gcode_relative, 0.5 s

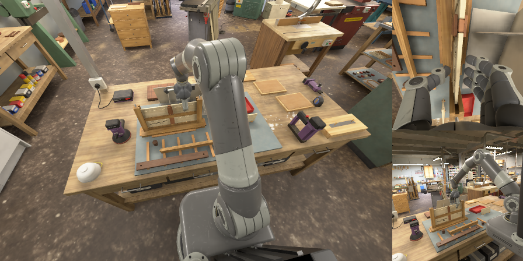R 687 89 211, 11 0 -99, 99 2 11, 31, tips 0 -28 176, 30 26 179, 0 26 178, -30 26 179. Base. Head -11 53. Camera 13 143 846, 59 -11 -80, -19 -98 0

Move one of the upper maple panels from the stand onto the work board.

G91 G1 X-0.2 Y-0.7 Z-3.4 A0.0 B0.0 C0.0 S22.4
M100 (thumb) 0.0 4.7 0.4
M100 (index) 0.0 -5.2 -0.2
M100 (middle) 0.0 -5.0 -0.2
M100 (ring) 0.0 -5.0 -0.2
